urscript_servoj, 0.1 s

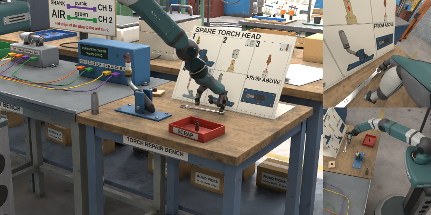R joints 48 92 43 15 39, 567 -506 28, 28 26 -92, 19 -96 -21, 48, tips 15 4 124, 15 89 125, 6 44 74. Torso joints 835. Base. Camera -1125 -1064 582, 87 38 -30, 40 -91 1
servoj([0.8305, 1.6144, 0.7481, 0.2567, 0.6892])
rq_move(129)
set_thumb([0.015, 0.004, 0.124])
set_index([0.015, 0.089, 0.125])
set_middle([0.006, 0.044, 0.074])
set_torso([0.835])
set_base([0.000, 0.000, 0.0000])

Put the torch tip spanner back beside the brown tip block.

servoj([0.8170, 1.6111, 0.7526, 0.2620, 0.6781])
rq_move(130)
set_index([0.015, 0.090, 0.125])
set_base([0.000, 0.000, -0.0002])
